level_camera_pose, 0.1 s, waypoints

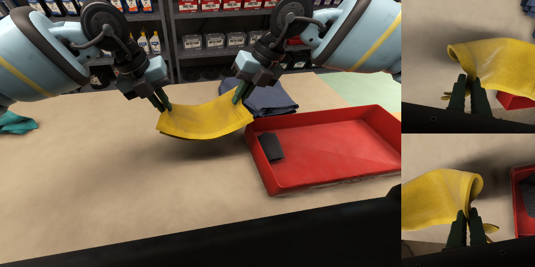R 108 293 355, -31 95 -4, 94 32 14, 7. L -98 292 322, 32 95 5, 94 -32 14, 10. Base. Head -9 52. Camera 1330, 0 78 62, 100 0 0
R527573339469595496594532514007 L476573331532595505594468514010 B500500500 E500500

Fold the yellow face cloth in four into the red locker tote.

R527573339469595496594532514006 L476573331531595505594469514005 B495464499 E497498
